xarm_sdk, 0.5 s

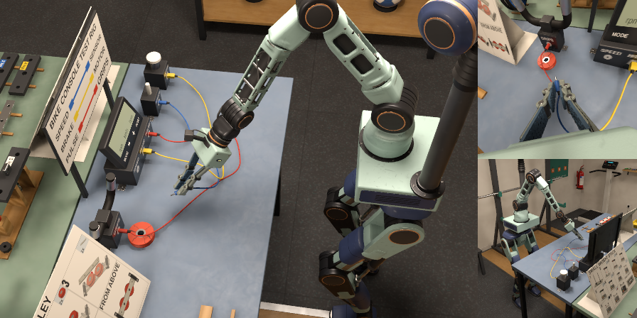R 577 188 107, 53 40 -75, 60 -80 -1, 11. Base. Camera 207 1069 1523, 13 -57 -81, -99 -17 -4
arm.set_servo_cartesian([577.4, 188.5, 106.5, -179.2, -41.6, 36.2])
arm.set_gripper_position(66)
base.move(0.0, 0.0, 0.0)

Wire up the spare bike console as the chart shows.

arm.set_servo_cartesian([624.9, 166.5, 108.8, -180.6, -40.7, 14.9])
arm.set_gripper_position(0)
base.move(-0.1, 0.0, 0.0)
